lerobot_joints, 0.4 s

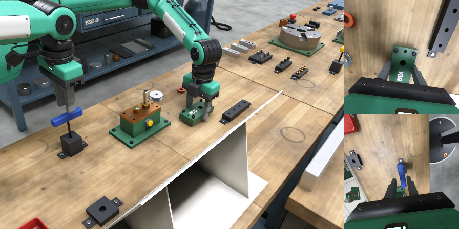R joints 118 23 -104 108 -66 81 3, 496 -34 154, 0 -1 -100, -97 23 0, 28. L joints 104 36 -117 72 107 -76 -72, 719 299 25, 0 -1 -100, 97 -23 0, 56. Torso joints 533. Camera 985 -468 580, -34 74 -58, 88 46 7
{"right_j1.pos": 118.1, "right_j2.pos": 23.5, "right_j3.pos": -103.7, "right_j4.pos": 107.8, "right_j5.pos": -66.4, "right_j6.pos": 81.1, "right_j7.pos": 2.7, "right_grip.pos": 26, "left_j1.pos": 104.2, "left_j2.pos": 36.2, "left_j3.pos": -116.5, "left_j4.pos": 72.4, "left_j5.pos": 106.9, "left_j6.pos": -76.5, "left_j7.pos": -72.0, "left_grip.pos": 51, "t1.pos": 533.4}

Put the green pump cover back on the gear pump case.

{"right_j1.pos": 118.1, "right_j2.pos": 23.5, "right_j3.pos": -103.7, "right_j4.pos": 108.0, "right_j5.pos": -66.4, "right_j6.pos": 81.0, "right_j7.pos": 2.9, "right_grip.pos": 26, "left_j1.pos": 111.7, "left_j2.pos": 38.1, "left_j3.pos": -115.4, "left_j4.pos": 79.0, "left_j5.pos": 109.0, "left_j6.pos": -81.8, "left_j7.pos": -67.7, "left_grip.pos": 42, "t1.pos": 534.3}
